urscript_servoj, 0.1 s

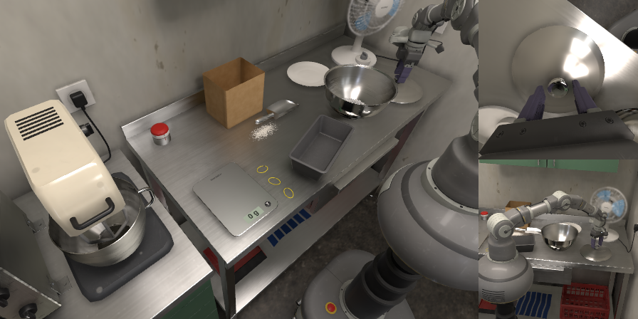R joints 52 73 0 50 0 57 -92, 438 -524 66, 0 0 -100, -64 77 0, 54. Torso joints 281. Camera 51 649 734, 51 -42 -75, -64 -77 0
servoj([0.9052, 1.2673, -0.0076, 0.8719, 0.0060, 0.9978, -1.6095])
rq_move(109)
set_torso([0.281])

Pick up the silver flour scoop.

servoj([0.8711, 1.1574, -0.0460, 0.9518, 0.0366, 1.0272, -1.6421])
set_torso([0.282])
